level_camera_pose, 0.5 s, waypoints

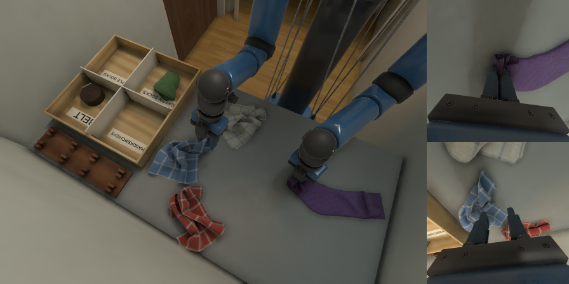R -47 615 252, -13 97 -20, 82 -1 -57, 39. L 259 709 158, 11 98 -14, 64 -18 -75, 9. Base. Camera 731, -4 93 37, 100 4 0
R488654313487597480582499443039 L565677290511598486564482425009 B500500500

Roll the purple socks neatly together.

R488654313487597480582499442039 L566677289509599489564486424005
